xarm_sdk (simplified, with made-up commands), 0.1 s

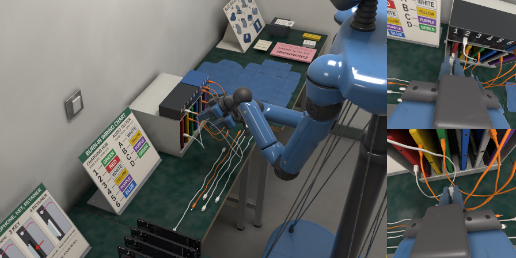R 555 -74 116, 77 0 -64, 0 -100 0, 11. L 571 41 243, 76 1 -65, 1 -100 0, 12. Base. Camera -48 1467 1395, 33 -71 -62, -91 -41 -1
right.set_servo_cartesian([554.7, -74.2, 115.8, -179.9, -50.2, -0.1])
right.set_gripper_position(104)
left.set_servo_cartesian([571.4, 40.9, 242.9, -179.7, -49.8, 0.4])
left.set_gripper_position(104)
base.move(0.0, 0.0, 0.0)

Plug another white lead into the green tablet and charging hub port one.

right.set_servo_cartesian([598.5, -74.5, 116.1, -179.8, -50.2, -0.3])
right.set_gripper_position(0)
left.set_servo_cartesian([605.4, 39.8, 238.9, -179.8, -49.9, 0.0])
left.set_gripper_position(0)
base.move(0.1, 0.0, 0.0)
